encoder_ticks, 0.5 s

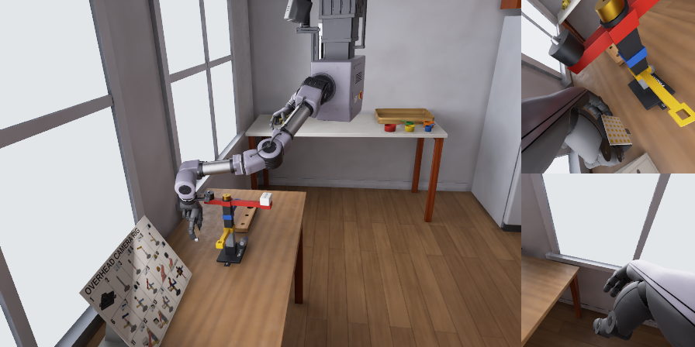R joints -5 56 116 74 -58 18, 460 -352 299, -8 46 -88, 99 17 0, 48, tips 15 16 124, 23 78 126, 5 79 125, -11 40 66, -27 38 59. L joints 14 55 58 74 -82 -101, 378 674 170, 1 30 -95, -34 90 28, 52, tips 15 -12 124, 23 -80 126, 5 -79 125, -12 -43 55, -28 -40 51. Torso joints 654. Base. Camera -420 1650 897, 42 -82 -38, -90 -43 -5
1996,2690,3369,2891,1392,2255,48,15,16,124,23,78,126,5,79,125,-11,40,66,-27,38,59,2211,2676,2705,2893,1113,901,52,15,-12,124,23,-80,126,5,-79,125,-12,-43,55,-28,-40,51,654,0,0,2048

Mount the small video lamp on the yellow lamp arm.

1996,2689,3370,2890,1392,2256,48,15,15,124,24,78,126,5,79,125,-11,40,66,-27,38,59,2017,2830,2677,3338,1187,606,38,17,-38,119,22,-67,124,5,-66,122,-12,-43,56,-28,-40,50,654,0,0,2048
